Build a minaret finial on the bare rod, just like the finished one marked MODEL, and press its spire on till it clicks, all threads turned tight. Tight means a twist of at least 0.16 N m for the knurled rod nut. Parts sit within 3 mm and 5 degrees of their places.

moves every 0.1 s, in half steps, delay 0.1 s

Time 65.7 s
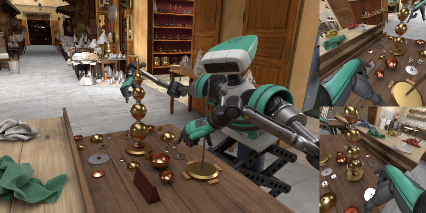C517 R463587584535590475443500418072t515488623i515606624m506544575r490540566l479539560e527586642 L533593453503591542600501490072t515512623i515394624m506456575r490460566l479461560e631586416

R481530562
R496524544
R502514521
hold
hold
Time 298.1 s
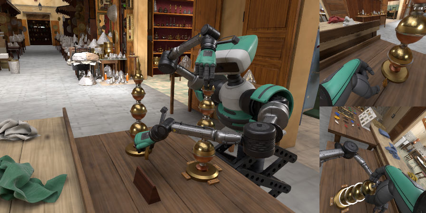C517 R549545481499600500474499403043t514515625i524572626m507573626r490542559l478541554e512533570 L486621500506582557599500490021t515479625i515428625m506457574r490460566l479461560e580577425

R466484512t500497500i500505500m500505500r500500501l500500501
R449478517t501500500i500506500r500500502l500500502e492504526
R439474527t500502500i500503500r500500503e490504535
R438474546501498501500r500500503e486510545
R440476564500496500500t500502500r499500503l500500502e484516557
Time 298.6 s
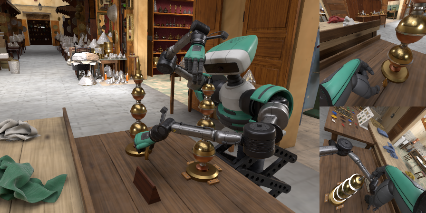C517 R538540486499600500474499403048t515514625i524578626m507578626r490541561l478541556e510534575 L486621500506582557599500490021t515479625i515428625m506457574r490460566l479461560e580577425

R441478580500496500500e484520565
R443480590500494500500r500500502e485526572
R443488595501492501500t500501500r500500502l501500501e489528576
R446500598501494501500
R453518597503494500500r500499501
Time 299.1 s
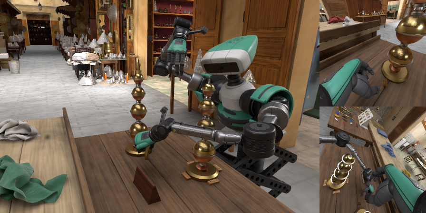C517 R520536512499600499480499402047t515516625i524578626m507578626r490541565l478540558e506543597 L486621500506582557599500490021t515479625i515428625m506457574r490460566l479461560e580577425

R460534595501492499500r500499501l500499501
R468552592501492499500
R477564586501494501500e521560596
R484574579501494501500l501499501e535554599
R489580576501494499500e548552597
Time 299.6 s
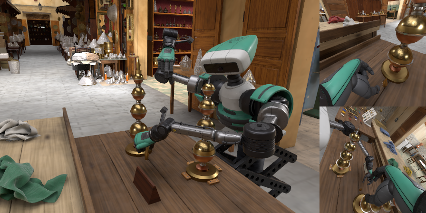C517 R513548533499600499485499401046t515516625i524578626m507578626r490540566l478539559e508555617 L486620500506582557599500490021t515479625i515428625m506457574r490460566l479461560e580577425

R491584572501494499500e560548596
R491584572501492499500
R491586572501492499500
R492584571500494500500
R492584571501494501500
